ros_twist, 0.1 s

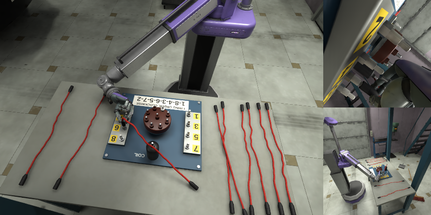R 696 -394 88, 99 11 -4, -11 99 0, 7, tips 14 37 121, 23 60 122, 6 58 123, -8 28 68, -16 31 58. Base. Camera 1114 -183 823, -57 -5 -82, -12 99 2

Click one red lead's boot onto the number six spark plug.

twist: {linear: {x: 0.003, y: 0.001, z: -0.021}, angular: {x: 0.00, y: 0.00, z: 0.00}}
gripper: {position: 0.000}
thumb: {thumb_x: 0.000, thumb_y: 0.000, thumb_z: 0.000}
index: {index_x: 0.000, index_y: 0.000, index_z: 0.000}
middle: {middle_x: 0.000, middle_y: 0.000, middle_z: 0.000}
ring: {ring_x: 0.000, ring_y: 0.000, ring_z: 0.000}
little: {little_x: 0.000, little_y: 0.000, little_z: 0.000}
cmd_vel: {linear: {x: 0.000, y: 0.000}, angular: {z: 0.00}}
